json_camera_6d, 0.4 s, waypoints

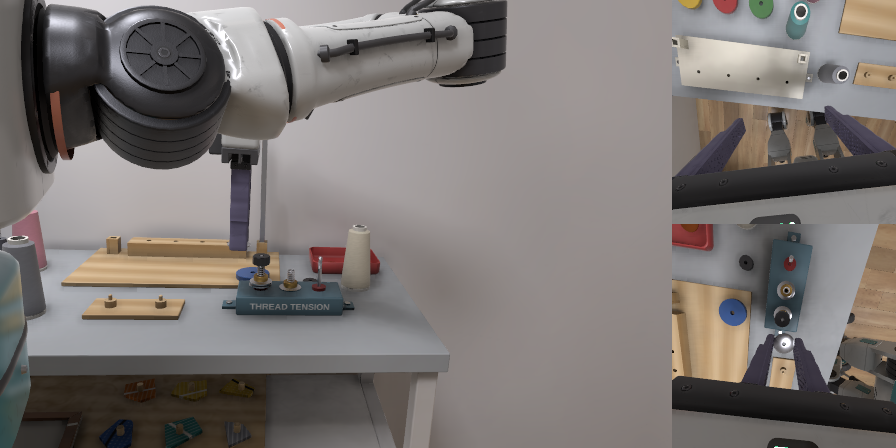R -142 21 733, -8 97 24, 12 25 -96, 32. L -526 -60 558, -6 97 24, 92 -3 38, 128. Base. Camera 316, 6 -97 -24
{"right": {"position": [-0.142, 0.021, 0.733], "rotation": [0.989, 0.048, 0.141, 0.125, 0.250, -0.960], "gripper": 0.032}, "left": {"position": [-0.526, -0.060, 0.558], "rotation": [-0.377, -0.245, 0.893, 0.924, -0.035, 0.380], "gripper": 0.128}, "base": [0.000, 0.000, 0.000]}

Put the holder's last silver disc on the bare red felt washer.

{"right": {"position": [-0.023, 0.034, 0.760], "rotation": [0.991, 0.035, 0.130, 0.118, 0.244, -0.963], "gripper": 0.025}, "left": {"position": [-0.526, -0.060, 0.558], "rotation": [-0.377, -0.245, 0.893, 0.924, -0.033, 0.381], "gripper": 0.128}, "base": [0.000, 0.000, 0.000]}
